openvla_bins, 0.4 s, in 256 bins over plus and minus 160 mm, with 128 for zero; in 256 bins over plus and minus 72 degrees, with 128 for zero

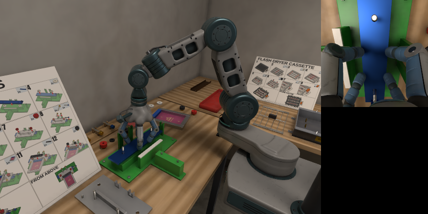R -87 129 811, -5 90 44, -16 -44 88, 64, tips 0 -41 158, 42 0 158, 0 42 158, -41 0 158. Base. Camera 551, 5 -90 -44

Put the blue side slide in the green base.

128 128 128 128 128 128 129 128 104 133 157 128 136 128 158 137 98 128 136 128 128 128
